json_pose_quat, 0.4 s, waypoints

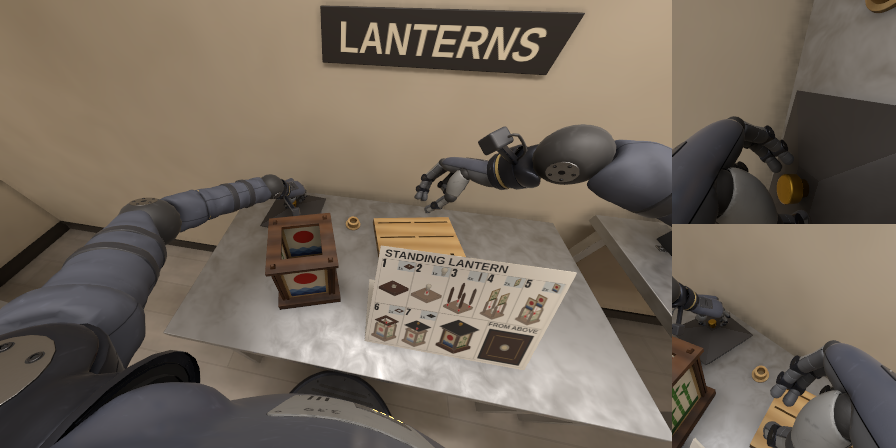R 499 -101 368, -14 39 -91, 94 34 0, 22, tips 15 28 124, 24 65 125, 6 65 125, -10 40 66, -22 39 59. L 706 312 76, 21 35 -91, -85 53 0, 46, tips 15 -16 125, 24 -77 125, 6 -77 125, -10 -40 66, -21 -39 60. Base. Head 12 50. Camera 125 16 705, 62 13 -77, 21 -98 0
{"right": {"position": [0.499, -0.101, 0.368], "rotation": [0.172, -0.560, -0.801, -0.123], "gripper": 0.022, "thumb": [0.015, 0.028, 0.124], "index": [0.024, 0.065, 0.125], "middle": [0.006, 0.065, 0.125], "ring": [-0.010, 0.040, 0.066], "little": [-0.022, 0.039, 0.059]}, "left": {"position": [0.706, 0.312, 0.076], "rotation": [0.181, -0.472, 0.857, 0.102], "gripper": 0.046, "thumb": [0.015, -0.016, 0.125], "index": [0.024, -0.077, 0.125], "middle": [0.006, -0.077, 0.125], "ring": [-0.010, -0.040, 0.066], "little": [-0.021, -0.039, 0.060]}, "base": [0.000, 0.000, 0.000], "head": [0.211, 0.881]}

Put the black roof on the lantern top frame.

{"right": {"little": [-0.021, 0.039, 0.059]}, "left": {"position": [0.706, 0.312, 0.074], "gripper": 0.029, "thumb": [0.015, -0.025, 0.125], "index": [0.024, -0.069, 0.125], "middle": [0.006, -0.068, 0.125]}, "head": [0.209, 0.881]}
